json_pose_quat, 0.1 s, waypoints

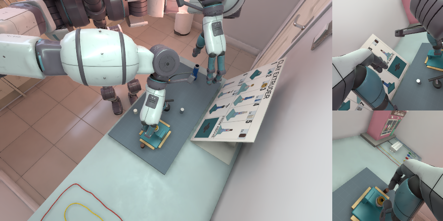R 732 78 120, 0 0 -100, 73 -69 0, 16, tips 24 32 134, 26 84 135, 8 54 93. L 617 319 242, 0 0 -100, -100 0 0, 119, tips 22 14 152, 33 -129 154, 9 -130 154. Camera 958 1 689, -42 22 -88, 36 93 6
{"right": {"position": [0.732, 0.078, 0.120], "rotation": [0.000, -0.919, -0.395, -0.002], "gripper": 0.016, "thumb": [0.024, 0.032, 0.134], "index": [0.026, 0.084, 0.135], "middle": [0.008, 0.054, 0.093]}, "left": {"position": [0.617, 0.319, 0.242], "rotation": [0.000, 0.707, -0.707, 0.000], "gripper": 0.119, "thumb": [0.022, 0.014, 0.152], "index": [0.033, -0.129, 0.154], "middle": [0.009, -0.130, 0.154]}}

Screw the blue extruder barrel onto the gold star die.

{"right": {"position": [0.733, 0.075, 0.131], "rotation": [0.000, -0.920, -0.393, -0.002], "gripper": 0.017, "thumb": [0.024, 0.032, 0.133], "index": [0.025, 0.085, 0.135], "middle": [0.008, 0.055, 0.092]}, "left": {"position": [0.607, 0.325, 0.236], "thumb": [0.022, 0.011, 0.153], "index": [0.033, -0.123, 0.155], "middle": [0.009, -0.127, 0.154]}}
